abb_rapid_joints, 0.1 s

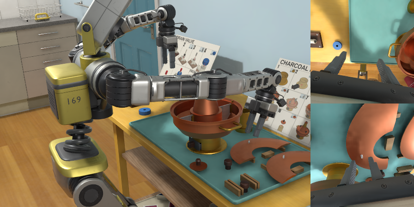R joints 84 11 -93 27 -86 106 9, 540 -215 70, -40 -6 -91, 12 -99 1, 32. L joints 107 45 -83 107 -72 104 -121, 400 176 269, 0 0 -100, -9 -100 0, 79. Torso joints 379. Base. Camera -314 -1312 712, 37 86 -35, 91 -42 -6
T_ROB_R: MoveAbsJ [83.6,11.4,-93.0,27.0,-85.8,106.2,8.9], vmax, fine, tool0;
T_ROB_R: g_MoveTo 31.8;
T_ROB_L: MoveAbsJ [107.3,45.1,-83.5,106.6,-72.4,104.1,-121.0], vmax, fine, tool0;
T_ROB_L: g_MoveTo 78.6;
Set_torso [378.9];
Set_base [0.0,0.0,0.0];

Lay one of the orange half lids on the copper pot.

T_ROB_R: MoveAbsJ [82.9,12.7,-92.9,29.5,-85.7,105.4,10.2], vmax, fine, tool0;
T_ROB_L: MoveAbsJ [107.3,45.0,-83.5,106.6,-72.4,104.1,-121.0], vmax, fine, tool0;
Set_base [-0.1,0.0,0.0];
